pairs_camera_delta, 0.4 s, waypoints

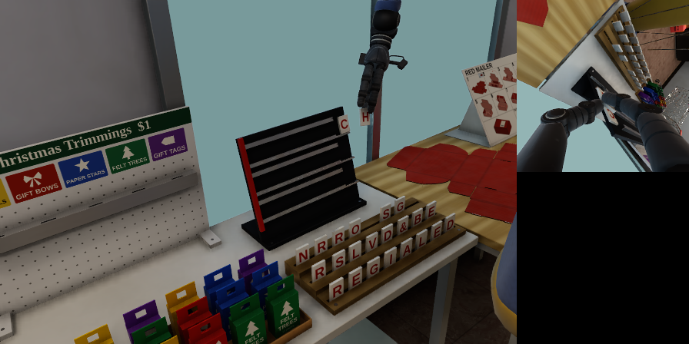R 313 -190 1178, -23 97 -4, -22 -9 -97, 23, tips 0 -10 175, 15 7 176, -15 63 178. Camera 627, -9 -90 -43

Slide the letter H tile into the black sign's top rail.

position x=-12 y=+1 z=+18 rotation rx=-0.3 ry=+0.1 rz=-0.2 grip=-15 thumb thumb_x=+0 thumb_y=+11 thumb_z=-5 index index_x=+0 index_y=-18 index_z=-9 middle middle_x=+0 middle_y=+0 middle_z=+0
